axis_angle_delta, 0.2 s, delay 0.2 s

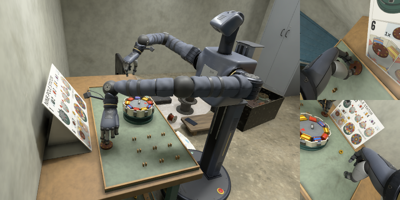R 480 -289 175, 0 0 -100, 92 39 0, 20, tips 15 22 124, 15 72 126, 6 44 74, -10 40 66, -21 39 59. L 703 142 53, -1 -1 -100, -26 -97 1, 16, tips 15 -32 124, 24 -62 126, 6 -63 126, -10 -40 66, -22 -39 59. Base. Camera 795 808 628, -34 -81 -48, -93 34 9

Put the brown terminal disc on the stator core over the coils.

right gripper: 2.0; thumb: 0.0 0.0 0.0; index: 0.0 0.0 0.0; middle: 0.0 0.0 0.0; ring: 0.0 0.0 0.0; little: 0.1 0.0 0.0
left position: 0.1 0.2 -0.3; rotation: 0.91 -0.40 -0.11 0.8; gripper: 4.5; thumb: 0.0 1.8 0.0; index: 0.0 -1.7 0.0; middle: 0.0 -1.7 0.0; ring: 0.0 0.0 0.0; little: 0.0 0.0 0.0
base: 0.0 0.0 0.0
